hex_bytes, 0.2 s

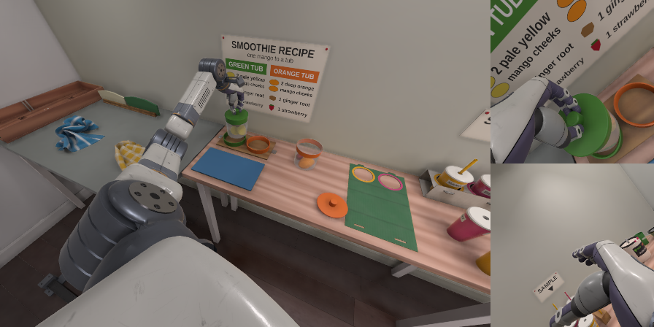R 564 243 -98, 6 2 100, 93 -36 -5, 96, tips 15 -12 123, 21 106 124, 4 106 125, -13 107 122, -28 104 102. L -38 422 751, 1 100 -1, -55 0 -83, 17, tips 15 -30 124, 23 -61 126, 6 -62 125, -10 -43 56, -22 -41 51. Base. Head 48 45. Camera 598, 0 71 71, 100 0 0

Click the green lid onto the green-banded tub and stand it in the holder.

80080080080080080000080080080080080080080080080080080080080080080076F809920800800800FB6800800800800800800800800800800800800800800800800800800800800
